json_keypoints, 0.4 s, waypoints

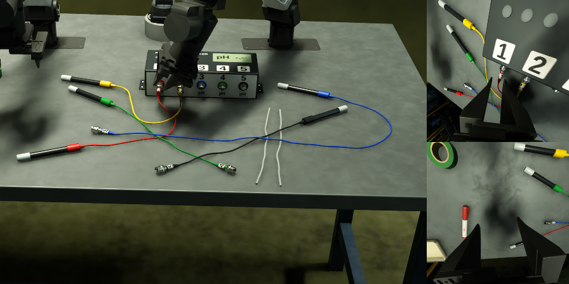R 399 -297 965, -3 -2 -100, -2 100 -1, 75. L 379 -7 908, 2 -45 -90, 0 90 -45, 23. Camera 1724 -7 1629, -84 7 -54, 6 100 4
{"right": {"points": [403.0, -294.8, 1085.1, 399.8, -344.2, 965.9, 398.3, -249.2, 964.4]}, "left": {"points": [376.6, 46.0, 1015.2, 379.1, 11.8, 898.2, 379.3, -26.7, 917.4]}}

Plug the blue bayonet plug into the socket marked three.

{"right": {"points": [403.0, -294.6, 1085.1, 399.8, -344.0, 965.9, 398.3, -249.0, 964.5]}, "left": {"points": [410.0, 7.7, 1022.9, 408.7, -23.3, 904.7, 428.7, -60.4, 923.2]}}
